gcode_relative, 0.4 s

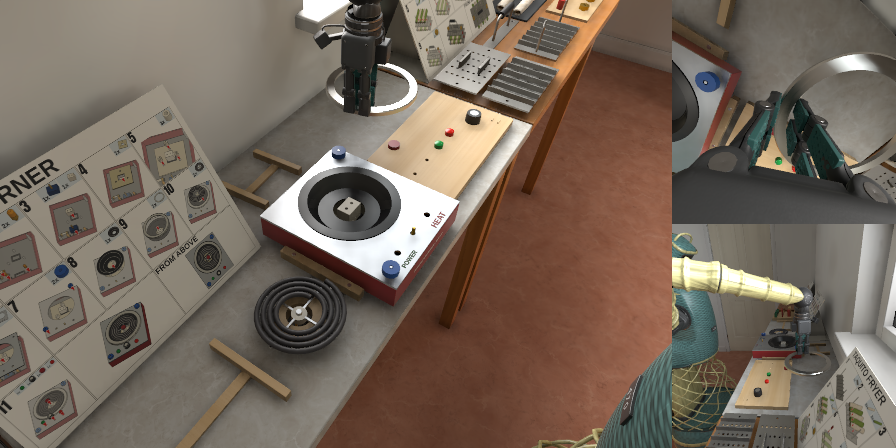R 774 -321 108, 0 0 -100, 25 -97 0, 19. Camera 355 396 664, 37 -57 -74, -83 -56 1

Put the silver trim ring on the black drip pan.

G91 G1 X-38.9 Y86.6 Z2.5 A-0.2 B-0.1 C-0.1 S10.1
